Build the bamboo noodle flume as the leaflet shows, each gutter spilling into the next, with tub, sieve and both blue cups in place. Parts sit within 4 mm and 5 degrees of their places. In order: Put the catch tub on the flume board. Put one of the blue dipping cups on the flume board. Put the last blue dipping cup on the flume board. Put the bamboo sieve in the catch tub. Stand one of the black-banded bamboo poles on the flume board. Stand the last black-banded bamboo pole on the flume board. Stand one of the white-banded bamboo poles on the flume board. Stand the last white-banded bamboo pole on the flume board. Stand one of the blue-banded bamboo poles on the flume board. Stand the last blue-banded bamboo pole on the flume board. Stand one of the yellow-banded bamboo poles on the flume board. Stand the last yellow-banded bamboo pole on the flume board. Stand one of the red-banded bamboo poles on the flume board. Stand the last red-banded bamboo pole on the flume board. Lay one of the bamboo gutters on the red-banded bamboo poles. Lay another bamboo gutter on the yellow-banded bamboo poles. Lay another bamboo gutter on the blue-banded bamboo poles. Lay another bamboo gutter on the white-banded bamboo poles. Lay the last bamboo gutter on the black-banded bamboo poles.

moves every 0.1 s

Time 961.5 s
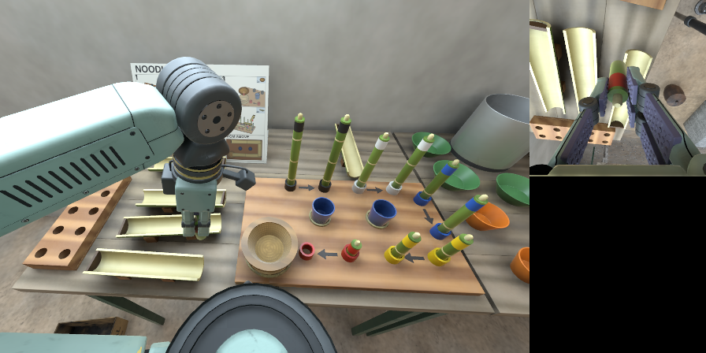C548 R469588301477597497515501401020e414537245 E492548

R557494501e513486565
R558496501e523477560
R558497501e528481563
R558498501e531494572
R556501501e535505577
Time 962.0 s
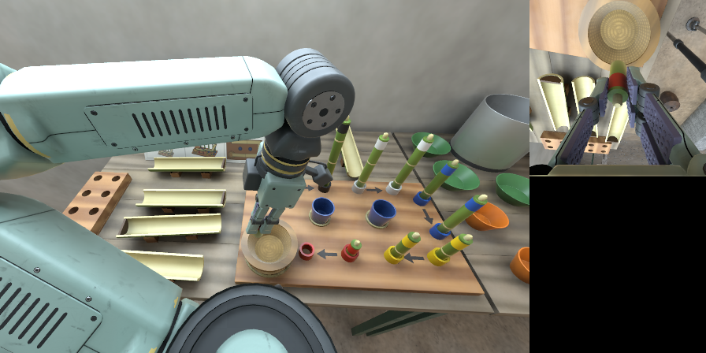C548 R495586302477597497515500401020e425529279 E492548

R552504501e538509570
R546507500e539508558
R539510499e536510547
R528512500e527509532
R521514499e521513527
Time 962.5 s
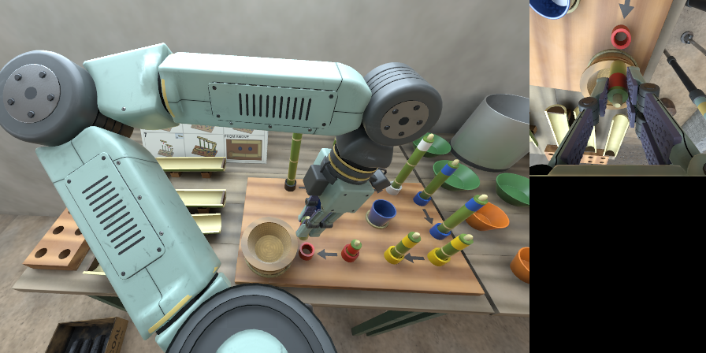C548 R519590302477597497515500401020e443533307 E492548

R513515499e515517522
R508517499e509516516
R503517500
R499515499
R497511499
